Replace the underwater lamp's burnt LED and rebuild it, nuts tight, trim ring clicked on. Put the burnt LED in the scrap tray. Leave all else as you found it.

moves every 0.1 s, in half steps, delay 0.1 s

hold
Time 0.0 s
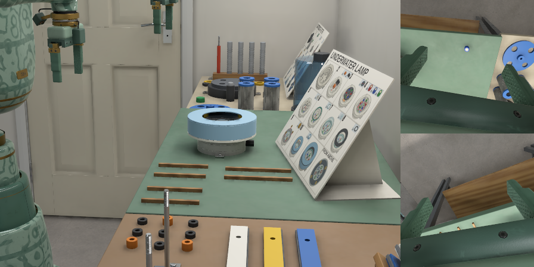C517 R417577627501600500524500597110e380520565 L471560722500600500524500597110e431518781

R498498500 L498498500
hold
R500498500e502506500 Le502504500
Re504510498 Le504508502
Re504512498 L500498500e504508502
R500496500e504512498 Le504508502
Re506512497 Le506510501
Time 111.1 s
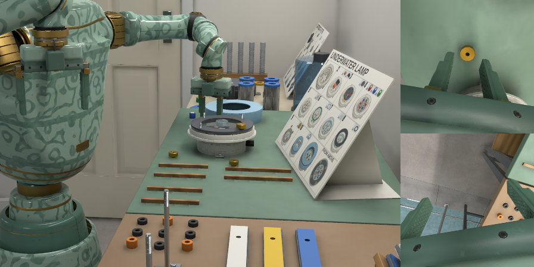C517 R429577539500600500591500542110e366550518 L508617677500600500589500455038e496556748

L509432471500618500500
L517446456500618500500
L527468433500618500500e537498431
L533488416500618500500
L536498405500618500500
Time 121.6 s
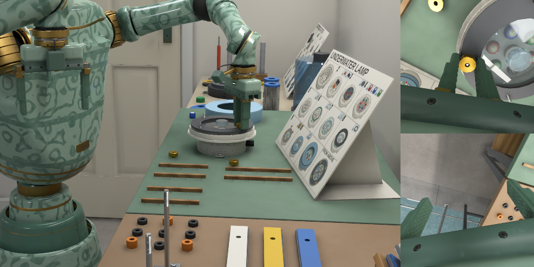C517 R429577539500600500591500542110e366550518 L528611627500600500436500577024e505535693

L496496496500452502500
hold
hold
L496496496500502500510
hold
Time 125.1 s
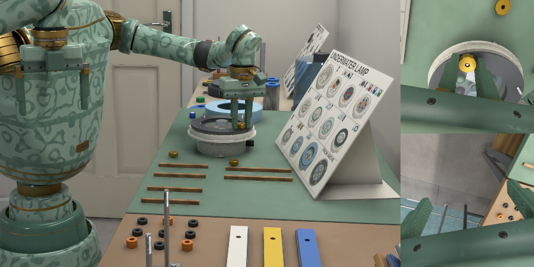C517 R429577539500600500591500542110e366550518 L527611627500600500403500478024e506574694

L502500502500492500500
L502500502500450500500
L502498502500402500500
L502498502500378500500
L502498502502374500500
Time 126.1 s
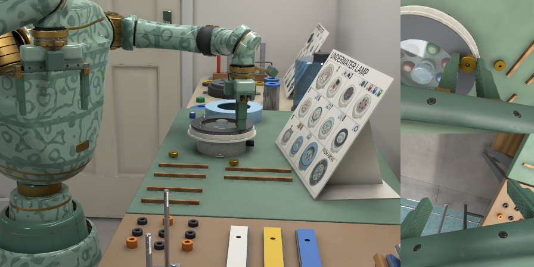C517 R429577539500600500591500542110e366550518 L527611626500600500533500406024e509561697

L502498504502374500500
L502498504502374500500
L500498504502374502500
L500498504500374502500
L500498504500372502500
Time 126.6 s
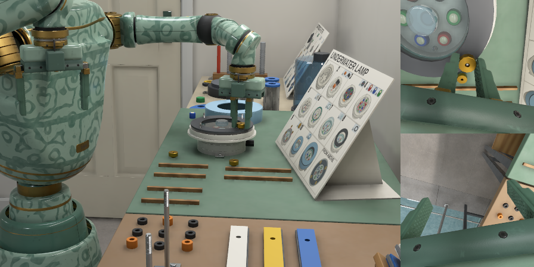C517 R429577539500600500591500542110e366550518 L527611626500600499599500489024e509553698

L500498504502374502500
L498498504502374502500
L498498502500374502500
L498498502500374502500
L498498502500374502500
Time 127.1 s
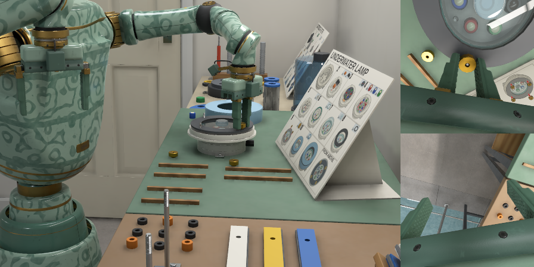C517 R429577539500600500591500542110e366550518 L527611627500600500562500578024e508546697

L496498502500376502500
L496498502500376502500
L496498500500374502500
L496498500500374502500
L496498500500384502510
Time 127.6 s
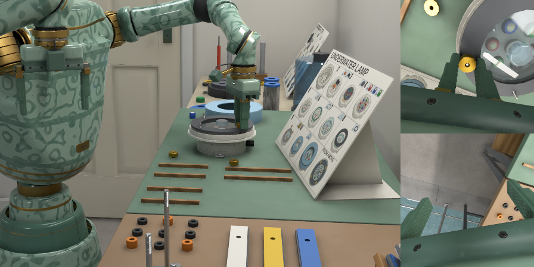C517 R429577539500600500591500542110e366550518 L528611627500600500447500585024e506536694

L496498498500424502500
L500496500500470500500
hold
L500498502500508500500
L500498500500550500500
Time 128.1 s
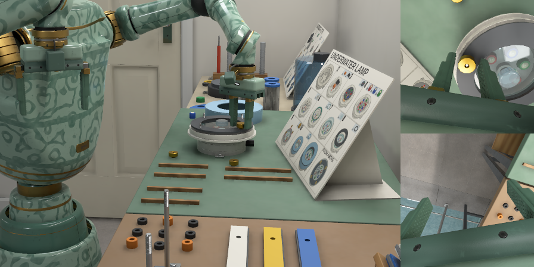C517 R429577539500600500591500542110e366550518 L527611627500600500423500564034e505533693

L500500500500594500500
L500500502500618498500e509528511
L500500502500622498500
L498498502500624500500
L500500502500622500500
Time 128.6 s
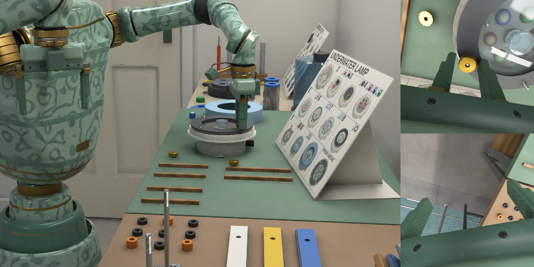C517 R429577539500600500591500542110e366550518 L527610627500600500512500599034e507541695

L500500502498622500500
L500500502500622498500
L498500502500624498500
L500500500500624500500
L500500500500622500500
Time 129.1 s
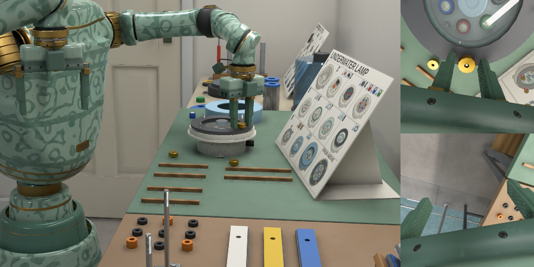C517 R429577539500600500591500542110e366550518 L527610627500600500595500532034e509551698

L500500500500622498500
L498500502500622498500
L498500502500622500500
L498500500500624500500
L500500500500622498500
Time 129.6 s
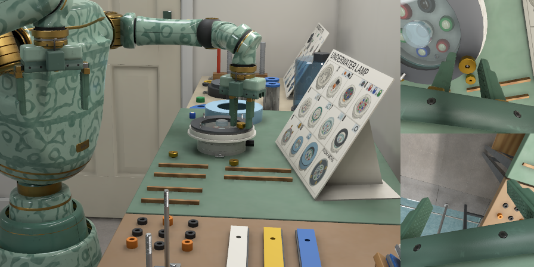C517 R429577539500600500591500542110e366550518 L527611627499600500570500429034e509559697

L500500500500622498500
L500500500500622500500
L498500500500622500500
L498500502500622500500
L500498502500622498500
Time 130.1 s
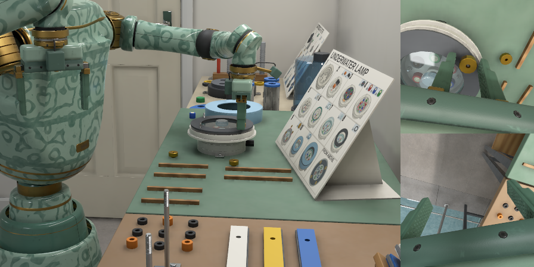C517 R429577539500600500591500542110e366550518 L527611627500600500466500406034e508567696

L500500500498622498500
L500500500500620500500
L500500502500614500478
L498500500500572500500
L502500504500526498500
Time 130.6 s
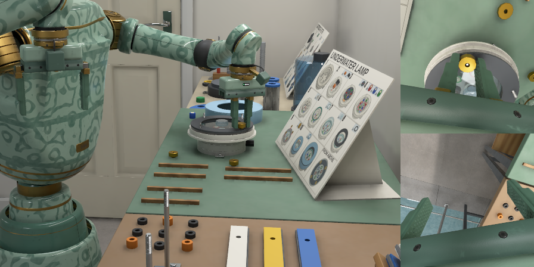C517 R429577539500600500591500542110e365550518 L527610627500600500403500476024e506574694

hold
hold
hold
L502500502502450500500
L502500502502400500500
L502500502500376500500
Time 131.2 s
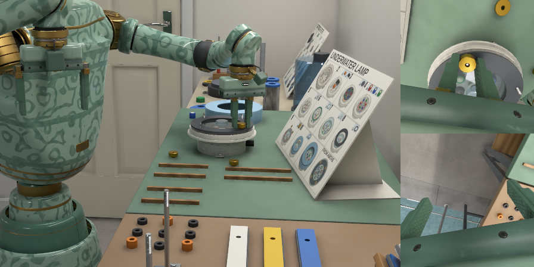C517 R429577539500600500591500542110e366550518 L527610627500600500406500466023e507573694

L502500504500374500500
L502500504500374500500
L502500502502374500500
L502500502502374502500
L502498502500374502500
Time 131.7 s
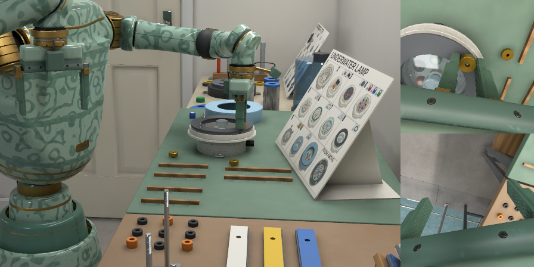C517 R429577539500600500591500542110e366550518 L527610627500600500500500400023e508563697

L500498504500374500500
L500498504502374500500
L500498502502374500500
L500498502502374500500
L500498502502374502500
